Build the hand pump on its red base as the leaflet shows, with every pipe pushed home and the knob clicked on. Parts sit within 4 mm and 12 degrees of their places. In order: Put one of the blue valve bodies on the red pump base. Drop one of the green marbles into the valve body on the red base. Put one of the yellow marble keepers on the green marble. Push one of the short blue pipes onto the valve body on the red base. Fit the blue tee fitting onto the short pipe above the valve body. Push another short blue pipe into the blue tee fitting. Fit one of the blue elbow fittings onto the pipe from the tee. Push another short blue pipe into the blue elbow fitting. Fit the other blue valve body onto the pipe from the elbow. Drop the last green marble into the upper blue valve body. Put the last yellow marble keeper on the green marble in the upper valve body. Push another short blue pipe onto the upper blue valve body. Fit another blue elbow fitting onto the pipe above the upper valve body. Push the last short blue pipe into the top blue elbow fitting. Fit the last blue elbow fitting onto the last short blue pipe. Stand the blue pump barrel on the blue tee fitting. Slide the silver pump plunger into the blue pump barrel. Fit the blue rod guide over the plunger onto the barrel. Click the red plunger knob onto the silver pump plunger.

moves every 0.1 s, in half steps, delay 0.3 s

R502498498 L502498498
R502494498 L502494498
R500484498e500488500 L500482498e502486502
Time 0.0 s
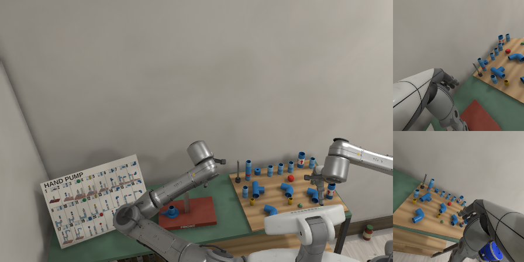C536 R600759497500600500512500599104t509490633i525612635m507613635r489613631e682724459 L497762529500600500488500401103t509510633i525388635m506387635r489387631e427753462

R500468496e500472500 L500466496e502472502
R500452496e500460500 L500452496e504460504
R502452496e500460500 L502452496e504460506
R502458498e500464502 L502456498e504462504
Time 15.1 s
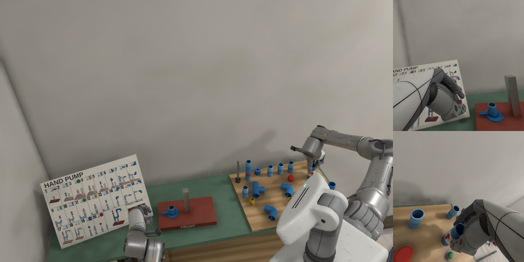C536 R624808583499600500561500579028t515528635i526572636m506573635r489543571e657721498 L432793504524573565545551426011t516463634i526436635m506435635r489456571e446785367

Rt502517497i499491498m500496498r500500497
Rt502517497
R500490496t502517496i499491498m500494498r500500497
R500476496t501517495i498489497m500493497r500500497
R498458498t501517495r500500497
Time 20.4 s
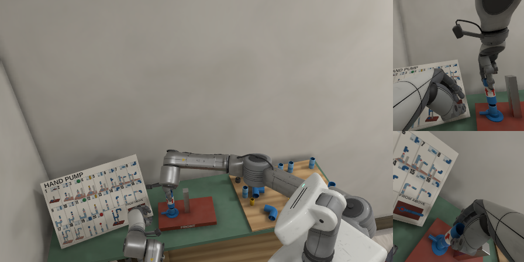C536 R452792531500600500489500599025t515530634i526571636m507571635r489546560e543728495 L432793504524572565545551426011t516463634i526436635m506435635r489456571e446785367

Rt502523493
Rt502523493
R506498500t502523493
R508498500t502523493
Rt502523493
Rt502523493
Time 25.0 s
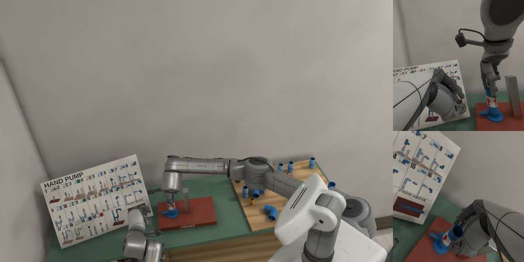C536 R453794530499600502490498599037t514524634i526577635m507577635r489544571e544729496 L432793504524572565545551426011t516463634i526436635m506435635r489456571e446786367

R554404499500504498500t500505499i500497500m500498500e541462531
R576416500t500499500i500499500m500500501
R592436503498504500500t500503500i500498500m500499500
R606458503498504498500t500499500i500501500m500499500
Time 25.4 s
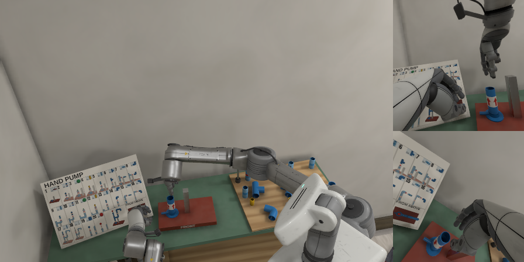C536 R458777530499600503491497600030t515528634i526574635m507575635r489543571e551720502 L432793504524572565545551426011t516463634i526436635m506435635r489456571e446785367

R610474503498504498500
R614488503496504498500t500499500
R616496503496506498500
R616506503498506498500e596506519
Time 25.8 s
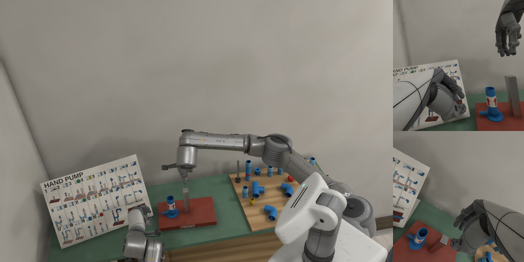C536 R474765531499600503493497600027t515530634i526572635m507574635r489543571e565716509 L432793504524572565545551426011t516463634i526436635m506435635r489456571e446785367

R614512503498506498500e596512513
R614518503
R614522503498506498500
R612528503498506498500
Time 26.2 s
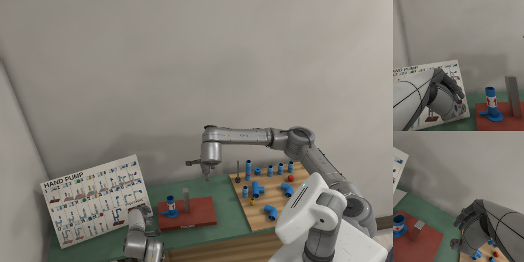C536 R500765532499600503497497600028t515529634i526573635m507573635r489543571e592716516 L432794504524572565545551426011t516463634i526436635m506435635r489456571e445786367

R610530503498506498500
R610532503498506498500
R610534503498506498500
R608534503
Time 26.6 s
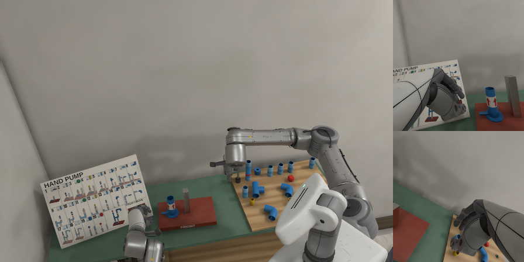C536 R524770533499600502501498600028t515529634i526573635m507573635r489543571e614716515 L432793504524572565545551426011t516463634i526436635m506435635r489456571e446785367

R606536503498504500500
R604540503498506500500
R604542503
R602544503500504498500
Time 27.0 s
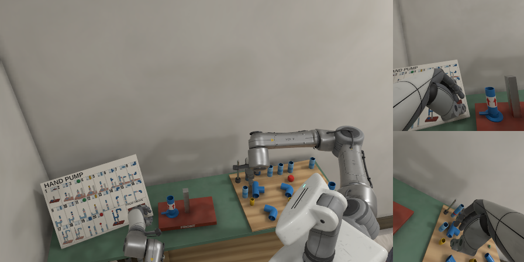C536 R546777534500600501504499600028t515529634i526573635m507573635r489543571e635714510 L432793504524572565545551426011t516463634i526436635m506435635r489456571e446785367

R600546501500506500500
R598548501
R598550503498504500500
R596556503498504498500
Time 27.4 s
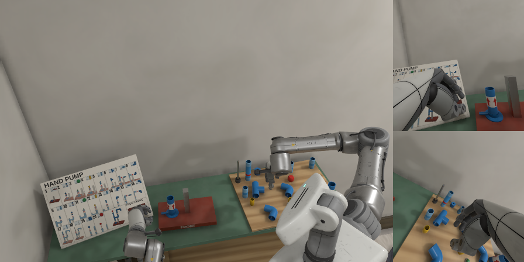C536 R568787535500600501507499600028t515529634i526573635m507573635r489543571e652711502 L432793504524572565545551426011t516463634i526436635m506435635r489456571e446785368

R592562503500504498500
R580566500500504500500
R566568500
R542560499
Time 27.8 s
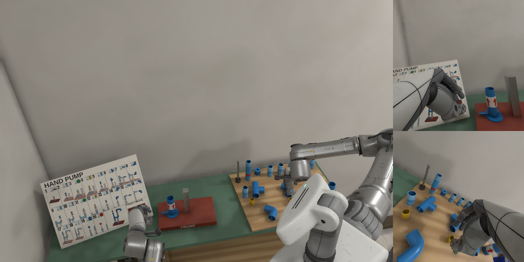C536 R589799537500600500511500599028t515529634i526573635m507573635r489543571e663707494 L432793504524573565545551426011t516463634i526436635m506435635r489456571e446785368

R520546499502502500500
R506526498
R500512498
hold
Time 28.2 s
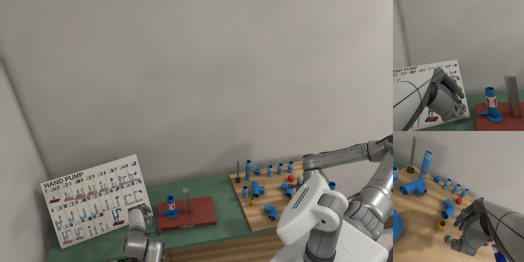C536 R601812537500600499512501599028t515529634i526573635m507573635r489543571e665710492 L432793504524573565545551426011t516463634i526436635m506435635r489456571e445785368

hold
hold
hold
hold
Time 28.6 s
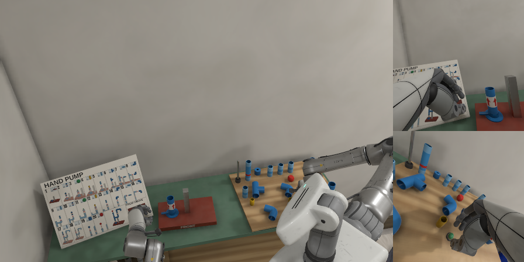C536 R601815537500600500513500599028t515529634i526573635m507573635r489543571e665712492 L432793504524573565545551426011t516463634i526436635m506435635r489456571e446785368

R496496496
hold
R496498498
R498498498
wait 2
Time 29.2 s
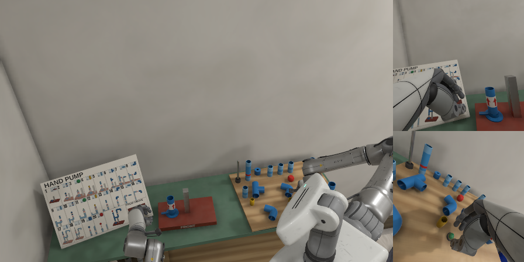C536 R601815537500600500513500599028t515529634i526573635m507573635r489543571e665712492 L432793504524573565545551426011t516463634i526436635m506435635r489456571e446785368

R498506498
R496518498500498500500
R496526500
R498526498
R500518496
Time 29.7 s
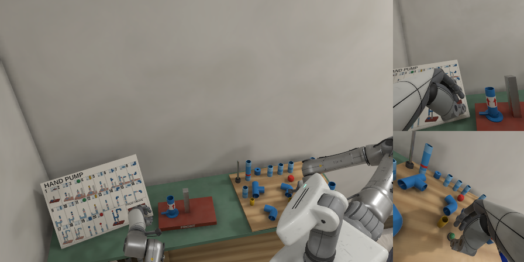C536 R600817537500600500512500599028t515529634i526573635m507573635r489543571e664713493 L432793504524573565545551426011t516463634i526436635m506435635r489456571e446785368

R500508498
hold
hold
hold
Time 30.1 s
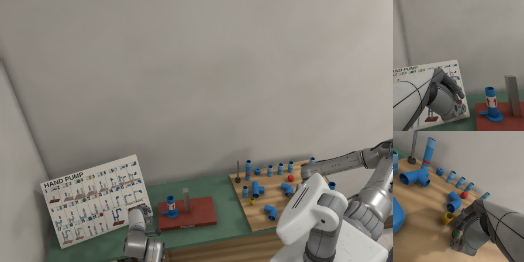C536 R600821537500600500512500599028t515529634i525572635m507573635r489543571e664716494 L432793504524573565545551426011t516463634i526436635m506435635r489456571e446785368

Rt500502500i500498500m500498500
Rt501504500i500495500m500495500
hold
Rt501505500i500495500m500495500
Rt501504500i500495500m500495500
Rt501505500i500495500m500495500
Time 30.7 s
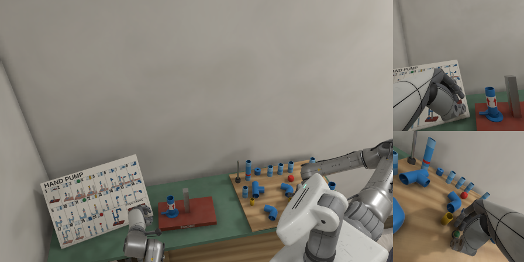C536 R600821537500600500512500599026t515529634i526571635m507571635r489543571e664716494 L432793504524573565545551426011t516463634i526436635m506435635r489456571e446785368

Rt501505500i500495500m500495500
R500502498t501506500i500494500m500500499
Rt501506500i500495500
Rt501506500i500494500m500501500
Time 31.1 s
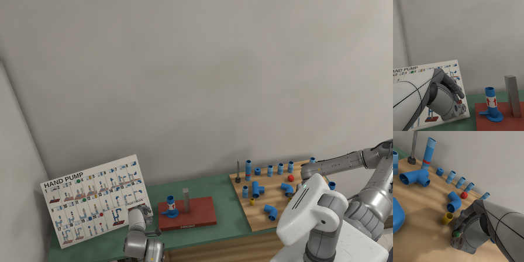C536 R600821537500600500512500599016t515532635i526565636m507565635r489543571e664716494 L432793504524573565545551426011t516463634i526436635m506435635r489456571e446785368

Rt501507499i500494499
Rt501508499
Rt501505499i499498500
Rt501508497i499498499m500497498
